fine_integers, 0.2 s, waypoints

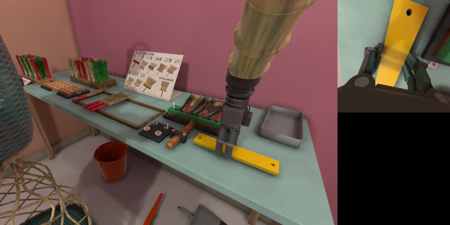R 614 -541 28, -1 0 -100, 98 18 -1, 57. Base. Camera 175 -690 355, 65 62 -45, 70 -72 2
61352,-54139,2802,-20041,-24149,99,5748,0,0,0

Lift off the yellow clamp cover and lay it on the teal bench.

61368,-54027,2080,-20083,-24184,72,4772,0,0,0
